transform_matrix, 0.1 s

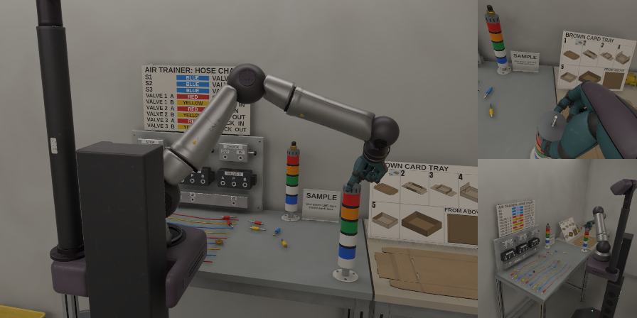R 376 -476 295, 18 39 -90, 91 -41 0, 32, tips 14 11 125, 15 72 126, 6 44 69, -10 41 61, -21 41 55. Base. Camera -801 -381 641, 95 20 -24, 21 -98 1
matrix: 0.374 0.910 0.180 0.376 0.824 -0.415 0.387 -0.476 0.427 0.004 -0.904 0.295; gripper: 0.032; thumb: 0.014 0.011 0.125; index: 0.015 0.072 0.126; middle: 0.006 0.044 0.069; ring: -0.010 0.041 0.061; little: -0.021 0.041 0.055
base: 0.000 0.000 0.000

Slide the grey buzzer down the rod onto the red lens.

matrix: 0.365 0.914 0.174 0.376 0.827 -0.405 0.391 -0.472 0.428 0.002 -0.904 0.309; gripper: 0.040; thumb: 0.014 0.003 0.125; index: 0.015 0.082 0.126; middle: 0.006 0.044 0.070; ring: -0.010 0.041 0.062; little: -0.021 0.041 0.056
